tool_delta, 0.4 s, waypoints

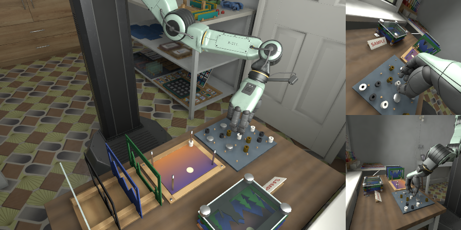R 249 525 614, 0 100 0, -69 0 -72, 20, tips 20 36 149, 31 76 150, 8 76 149, -14 48 79. Base. Camera 1304, 0 61 79, 100 -1 0

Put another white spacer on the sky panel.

R501503530501500500500t500500500i500500500m500500500r500500500 B500500500
